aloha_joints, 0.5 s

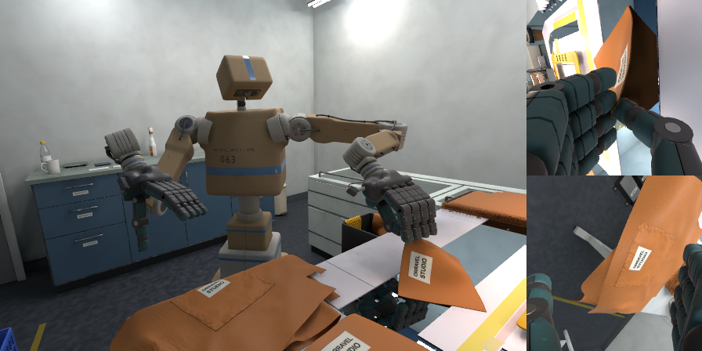R joints 44 14 104 50 -113 -47, 583 -74 921, 23 52 -82, 1 84 54, 156, tips 0 -96 181, 43 93 184, 14 93 184, -14 93 184, -43 93 184. L joints -5 84 125 -147 72 -102, 504 558 897, 61 44 -66, -54 -38 -75, 0, tips 0 11 181, 43 -8 184, 14 -8 184, -14 -8 184, -43 -8 184. Torso joints 401. Camera 1224 328 1202, -96 -20 -21, -19 98 -5
[-0.091, 1.460, 2.189, -2.574, 1.263, -1.777, 0.00, 0.000, 0.011, 0.181, 0.043, -0.008, 0.184, 0.014, -0.008, 0.184, -0.014, -0.008, 0.184, -0.043, -0.008, 0.184, 0.766, 0.245, 1.821, 0.866, -1.964, -0.824, 1.00, 0.000, -0.096, 0.181, 0.043, 0.093, 0.184, 0.014, 0.093, 0.184, -0.014, 0.093, 0.184, -0.043, 0.093, 0.184, 0.401]

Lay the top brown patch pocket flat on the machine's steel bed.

[-0.172, 1.343, 2.275, -2.668, 1.320, -1.776, 0.00, 0.000, -0.013, 0.168, 0.043, 0.002, 0.179, 0.014, 0.001, 0.179, -0.014, 0.002, 0.179, -0.043, 0.002, 0.179, 0.766, 0.244, 1.821, 0.865, -1.964, -0.824, 1.00, 0.000, -0.096, 0.181, 0.043, 0.093, 0.184, 0.014, 0.093, 0.184, -0.014, 0.093, 0.184, -0.043, 0.093, 0.184, 0.401]
